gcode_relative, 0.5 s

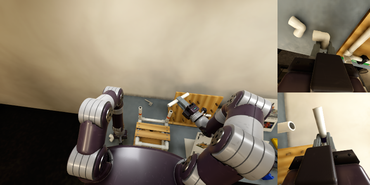R 456 -186 405, 77 64 -1, 0 1 100, 20. L 271 176 57, -6 0 -100, 14 -99 -1, 27. Base. Camera 17 8 989, 62 8 -78, 13 -99 0

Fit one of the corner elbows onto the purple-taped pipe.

T1 G91 G1 X-45.4 Y110.6 Z-0.8 A-0.1 B0.1 C20.2 S0.0
T2 G91 G1 X-11.0 Y24.0 Z65.5 A1.2 B18.9 C7.0 S17.0
